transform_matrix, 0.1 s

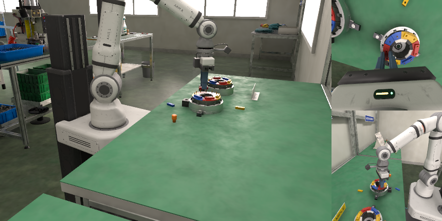R 381 229 83, 0 0 -100, 64 -77 0, 11. Base. Camera 848 -796 389, -50 79 -35, 84 54 1
matrix: 0.768 0.641 0.000 0.381 0.641 -0.768 0.002 0.229 0.001 -0.001 -1.000 0.083; gripper: 0.011
base: 0.000 0.000 0.000

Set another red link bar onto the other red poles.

matrix: 0.768 0.641 0.001 0.382 0.641 -0.768 0.002 0.230 0.001 -0.001 -1.000 0.079; gripper: 0.000
